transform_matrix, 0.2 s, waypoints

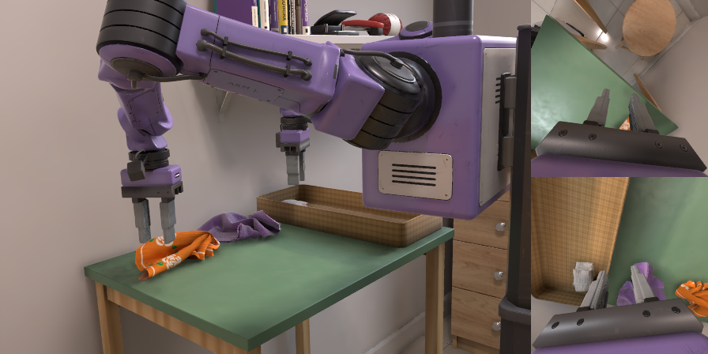R 497 -210 916, 0 0 -100, -31 95 0, 41. L 478 268 905, -2 1 -100, 92 40 -1, 36. Base. Camera -240 884 1185, 59 -78 -20, -80 -60 -5
right matrix: -0.952 -0.306 0.004 0.497 -0.306 0.952 -0.002 -0.210 -0.003 -0.003 -1.000 0.916; gripper: 0.041
left matrix: -0.402 0.916 -0.016 0.478 0.916 0.402 0.005 0.268 0.011 -0.013 -1.000 0.905; gripper: 0.036
base: 0.000 0.000 0.000

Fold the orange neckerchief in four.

right matrix: -0.874 -0.486 -0.008 0.456 -0.486 0.874 0.000 -0.164 0.007 0.004 -1.000 0.927
left matrix: -0.086 0.996 -0.005 0.537 0.996 0.086 0.005 0.234 0.005 -0.005 -1.000 0.890
